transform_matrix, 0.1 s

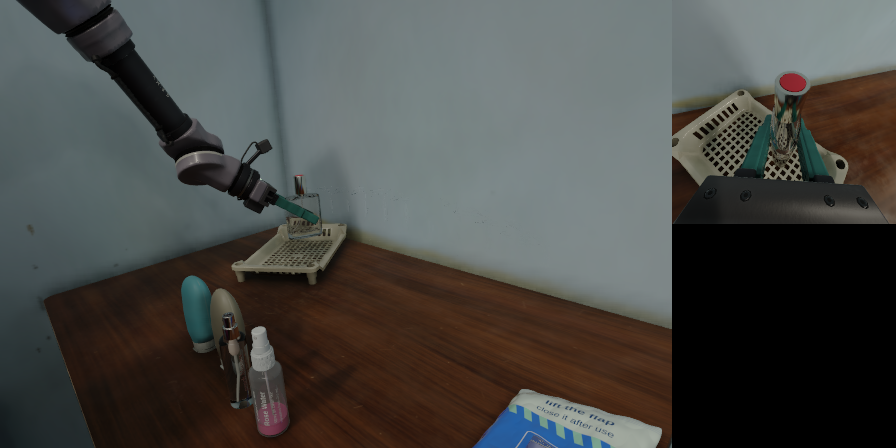R 1004 -310 853, 48 -65 -59, -80 -59 0, 30. Camera 267 -608 1069, 91 30 -29, 29 -95 -8
matrix: 0.351 -0.804 0.480 1.004 -0.475 -0.595 -0.649 -0.310 0.807 0.000 -0.590 0.853; gripper: 0.030

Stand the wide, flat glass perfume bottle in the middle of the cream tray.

matrix: 0.361 -0.791 0.494 1.021 -0.467 -0.612 -0.638 -0.282 0.807 -0.001 -0.590 0.829; gripper: 0.027
